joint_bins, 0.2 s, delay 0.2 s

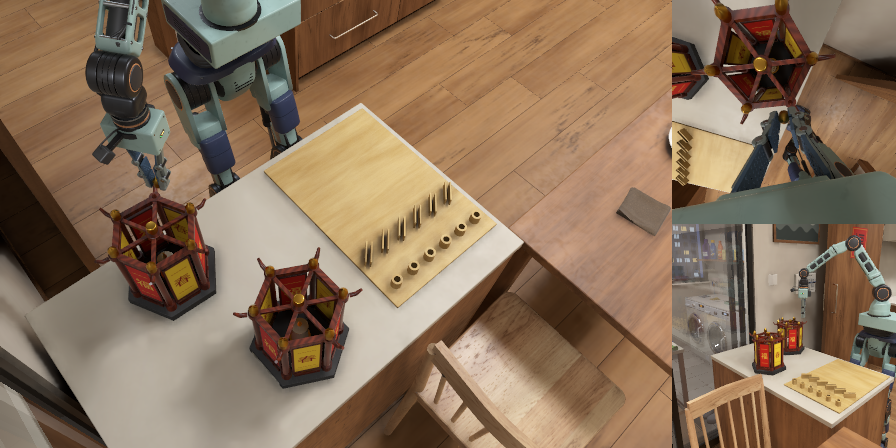R joints 55 29 2 98 -2 53 2, 332 -400 264, -1 1 -100, -81 -59 0, 17. Torso joints 437. Base. Camera 1043 -599 1190, -37 37 -85, 66 75 4

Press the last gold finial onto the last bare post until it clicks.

128 130 128 129 128 125 127 18 128 128 128 128
